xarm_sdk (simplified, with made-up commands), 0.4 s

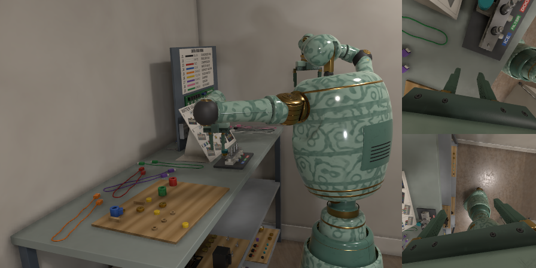R 408 -236 332, 0 0 -100, -57 -82 0, 110. L 389 353 114, 2 -1 -100, -72 -70 -1, 39. Base. Camera -852 1180 537, 83 -50 -23, -53 -85 -6
right.set_servo_cartesian([407.8, -236.3, 331.7, -179.8, 0.2, -34.7])
right.set_gripper_position(850)
left.set_servo_cartesian([389.3, 352.7, 114.2, -179.7, -1.0, -45.9])
left.set_gripper_position(304)
base.move(0.0, 0.0, 0.0)

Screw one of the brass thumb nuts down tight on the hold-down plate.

right.set_servo_cartesian([407.5, -236.2, 331.9, -179.8, 0.1, -34.7])
left.set_servo_cartesian([344.5, 439.9, 105.4, -179.7, -0.4, -42.1])
base.move(0.1, 0.0, 0.0)
